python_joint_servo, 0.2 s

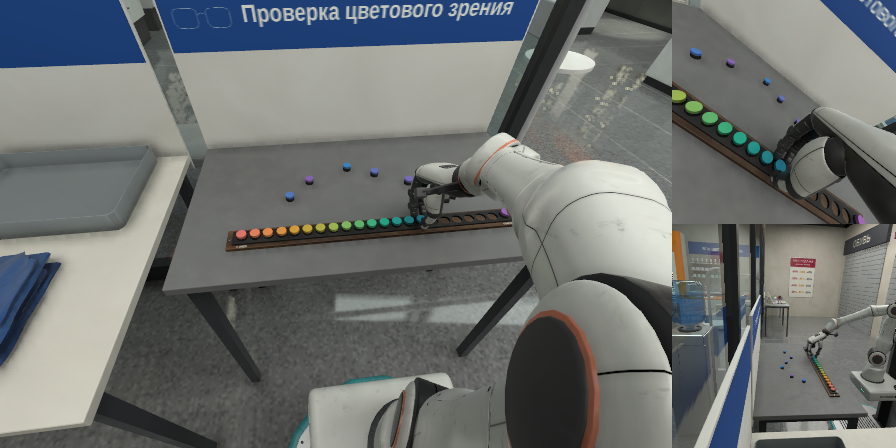R joints 26 -14 131 24 37 -61, 505 -125 37, 4 0 -100, 100 3 4, 19, tips 22 45 177, 34 84 178, 9 86 179, -14 61 80, -31 60 73. Torso joints 318. Base. Camera 19 147 564, 67 -8 -73, -11 -99 0
arm.servo_j([0.459, -0.243, 2.278, 0.422, 0.648, -1.070])
arm.gripper.move(0.019)
arm.move_thumb(0.022, 0.045, 0.177)
arm.move_index(0.034, 0.084, 0.178)
arm.move_middle(0.009, 0.086, 0.179)
arm.move_ring(-0.014, 0.061, 0.080)
arm.move_little(-0.031, 0.060, 0.073)
torso.move(0.318)
base.move(0.000, 0.000, 0.000)

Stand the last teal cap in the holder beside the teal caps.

arm.servo_j([0.464, -0.243, 2.276, 0.429, 0.659, -1.091])
arm.gripper.move(0.029)
arm.move_thumb(0.022, 0.039, 0.177)
arm.move_index(0.034, 0.091, 0.178)
arm.move_middle(0.009, 0.094, 0.178)
arm.move_ring(-0.014, 0.059, 0.082)
arm.move_little(-0.031, 0.058, 0.075)
